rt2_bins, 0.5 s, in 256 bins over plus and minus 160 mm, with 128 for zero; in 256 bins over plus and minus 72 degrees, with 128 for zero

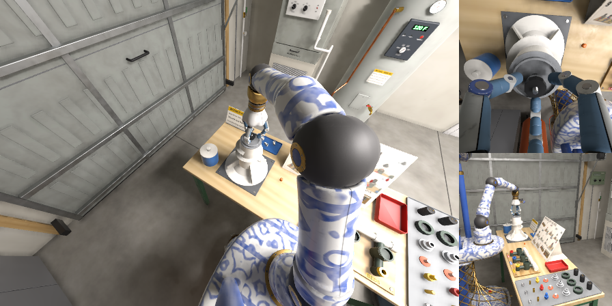R 414 345 990, 0 -1 -100, -45 -89 1, 44, tips 0 -30 147, 26 15 147, -26 15 147. Base. Camera 0 190 1484, 48 31 -82, 54 -84 0

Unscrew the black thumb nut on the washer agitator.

0 128 128 128 128 128 128 229 128 137 127 120 123 126 136 123 126 128 128 128
